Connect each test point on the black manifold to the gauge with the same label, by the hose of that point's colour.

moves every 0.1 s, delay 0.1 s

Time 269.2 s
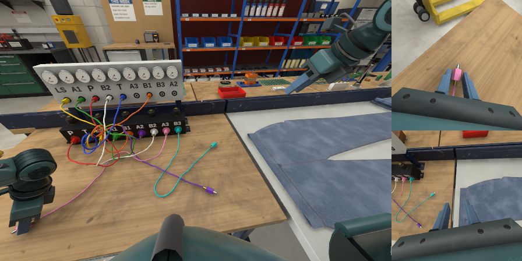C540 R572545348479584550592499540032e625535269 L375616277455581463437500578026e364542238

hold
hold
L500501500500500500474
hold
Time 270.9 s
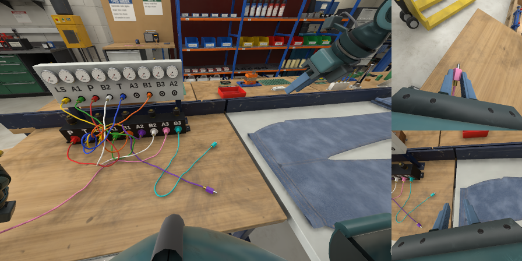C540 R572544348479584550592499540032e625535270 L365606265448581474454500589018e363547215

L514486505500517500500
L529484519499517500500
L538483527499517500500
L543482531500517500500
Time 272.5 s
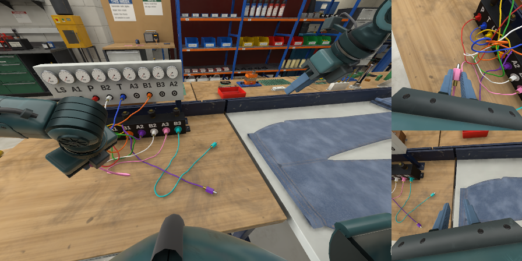C540 R572544348479584550592499540032e625535269 L427578307449582527548500588018e384515268

L528484540500518499500e516493513
L513487549501520499500e504500504
L501488557501522500500e496505499
L493488562501523500500e491513499
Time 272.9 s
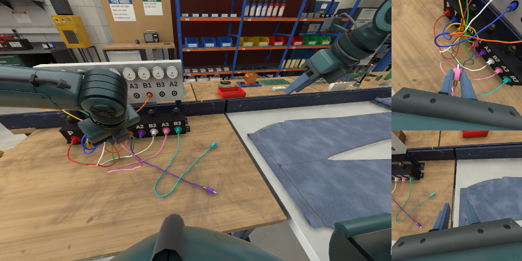C540 R572545348479584550592499540032e625535269 L437571325459582540569500572018e391512275

L490488564501524500500
L488489565501524500500
L488489565501524500500
L489489564501523500500e504510509
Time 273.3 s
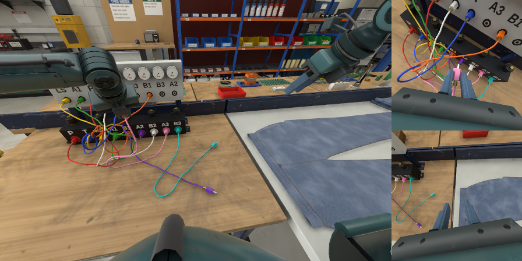C540 R572544348479584550592499540032e625535269 L433567351474582551589500545018e389517275

L489491561501522500500e510507513
L490499556501518501500
L491509549501513501500
L493517539
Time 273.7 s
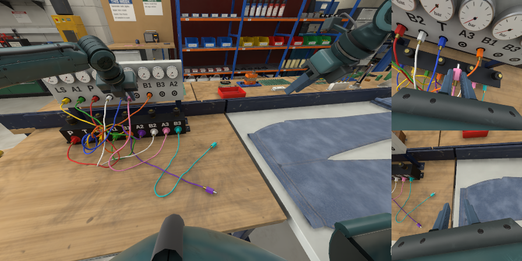C540 R572545348479584550592499540032e625535269 L430565375490582556598500518018e393521281

L494519530500502500500
L495516519
L497511510
L498505504
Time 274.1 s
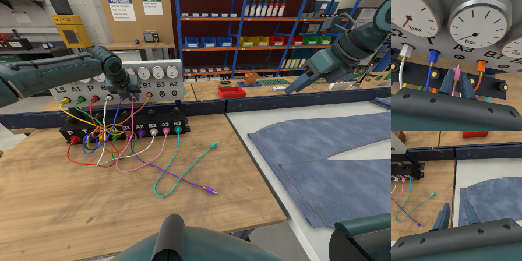C540 R572545348479584550592499540032e625535269 L428572386492582556599500514018e399527287

hold
hold
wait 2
L499500502
L499499504501501500500
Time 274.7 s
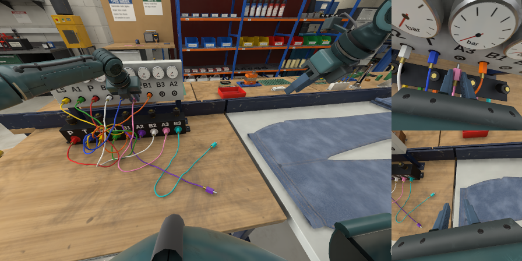C540 R572544348479584550592499540032e625535269 L427573387491582556599500515018e400528288

L500499507
L499499508
L499499509
L498500510501500499500
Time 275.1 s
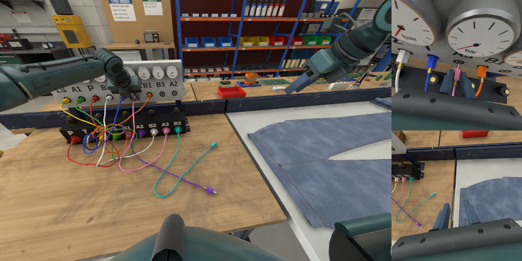C540 R572545348479584550592499540032e625535269 L427572390492582557599500514018e402529290

L498500511
L498501511
L498501513502500501500
L497502515503500501500
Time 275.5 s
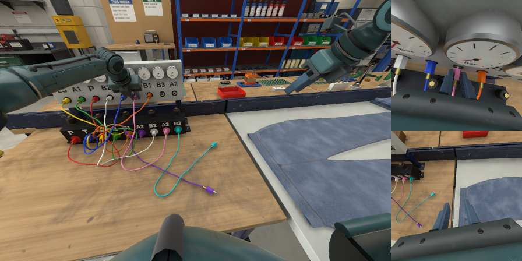C539 R572544348479584550592499540032e625535270 L427572393493582556599499513018e404530292

L497502516
L497503515504500500500
hold
hold
